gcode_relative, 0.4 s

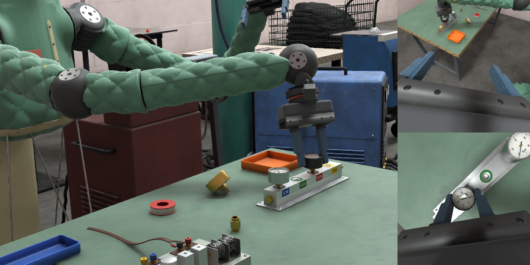R 1113 -123 914, 29 -24 -93, -63 -77 0, 41. L 730 346 1167, 36 -79 -49, -93 -29 -21, 110. Camera 1708 -1352 1316, -57 79 -24, 82 58 -4

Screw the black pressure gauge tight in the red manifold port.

T1 G91 G1 X0.3 Y-0.4 Z-0.1 A-0.2 B-0.1 C-23.7 S30.8
T2 G91 G1 X0.3 Y0.0 Z-0.2
